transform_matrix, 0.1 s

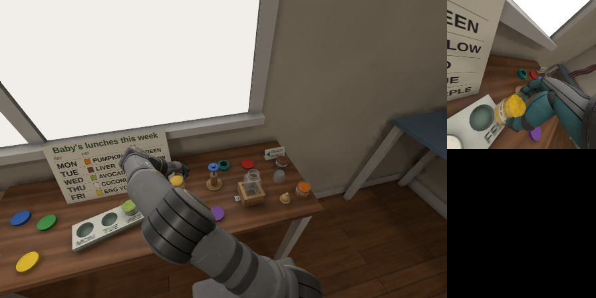R 503 200 113, 0 0 -100, 46 -89 1, 44, tips 12 10 104, 20 67 105, 5 67 105. Base. Camera 20 140 698, 71 -17 -69, -24 -97 0
matrix: 0.887 0.461 0.002 0.503 0.461 -0.887 -0.005 0.200 0.000 0.005 -1.000 0.113; gripper: 0.044; thumb: 0.012 0.010 0.104; index: 0.020 0.067 0.105; middle: 0.005 0.067 0.105
base: 0.000 0.000 0.000

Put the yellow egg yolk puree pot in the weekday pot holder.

matrix: 0.791 0.611 0.003 0.510 0.611 -0.791 -0.006 0.223 -0.001 0.006 -1.000 0.104; gripper: 0.030; thumb: 0.014 0.032 0.100; index: 0.019 0.055 0.103; middle: 0.006 0.057 0.102
